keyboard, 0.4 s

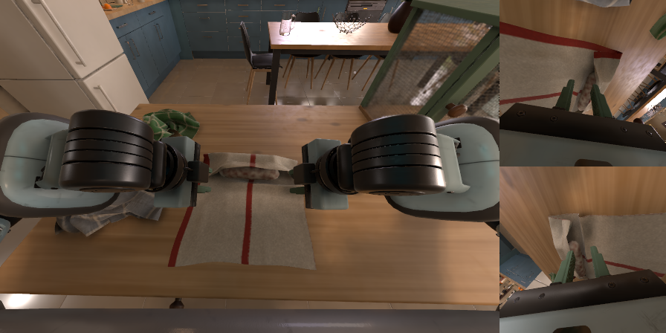R 103 307 215, -21 86 47, 0 48 -88, 30. L -99 303 217, 20 86 47, 1 -48 88, 32. Base. Head 0 50. Camera 1190, 0 77 64, 100 0 0

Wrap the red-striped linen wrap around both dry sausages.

R> a4 f12 s47 k15 z3 L> a4 f12 s47 k15
